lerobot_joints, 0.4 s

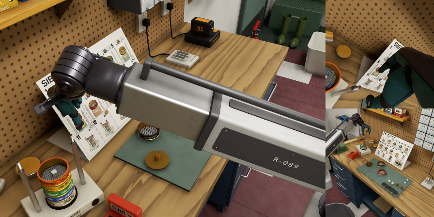R joints -24 105 137 -26 -77 31, 701 209 273, -3 -13 -99, 98 -19 -1, 32, tips 15 12 122, 16 81 123, 6 36 87, -9 31 79, -18 32 70. Torso joints 700. Base. Camera 166 541 794, 46 -62 -64, -80 -60 0
{"j1.pos": -23.7, "j2.pos": 104.5, "j3.pos": 136.7, "j4.pos": -25.9, "j5.pos": -77.4, "j6.pos": 31.4, "grip.pos": 35, "thumb_x.pos": 15.1, "thumb_y.pos": 11.5, "thumb_z.pos": 122.1, "index_x.pos": 15.5, "index_y.pos": 81.3, "index_z.pos": 123.1, "middle_x.pos": 6.1, "middle_y.pos": 36.4, "middle_z.pos": 87.2, "ring_x.pos": -8.6, "ring_y.pos": 31.5, "ring_z.pos": 78.5, "little_x.pos": -18.2, "little_y.pos": 32.3, "little_z.pos": 70.5, "t1.pos": 699.9, "forward.pos": 0.0, "left.pos": 0.0, "turn_left.pos": 0.0}

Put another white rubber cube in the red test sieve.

{"j1.pos": -14.4, "j2.pos": 103.6, "j3.pos": 98.0, "j4.pos": -20.6, "j5.pos": -72.1, "j6.pos": 20.3, "grip.pos": 19, "thumb_x.pos": 15.1, "thumb_y.pos": 20.9, "thumb_z.pos": 122.2, "index_x.pos": 15.6, "index_y.pos": 68.6, "index_z.pos": 123.1, "middle_x.pos": 6.1, "middle_y.pos": 36.4, "middle_z.pos": 87.1, "ring_x.pos": -8.5, "ring_y.pos": 31.5, "ring_z.pos": 77.8, "little_x.pos": -17.4, "little_y.pos": 32.4, "little_z.pos": 70.9, "t1.pos": 699.9, "forward.pos": 0.0, "left.pos": 0.0, "turn_left.pos": 0.0}
